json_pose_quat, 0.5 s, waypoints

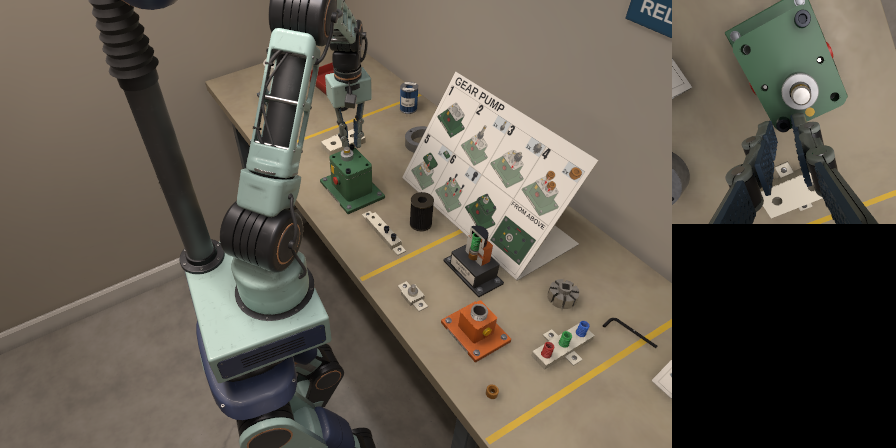R 351 397 983, 0 0 -100, -100 6 0, 19. Base. Camera -48 -648 1805, 22 67 -71, 93 -37 -6
{"arm": {"position": [0.351, 0.397, 0.983], "rotation": [0.000, -0.684, 0.729, 0.001], "gripper": 0.019}, "base": [0.000, 0.000, 0.000]}

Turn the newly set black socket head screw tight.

{"arm": {"position": [0.349, 0.397, 0.983], "rotation": [0.001, -0.753, 0.658, 0.002], "gripper": 0.000}}
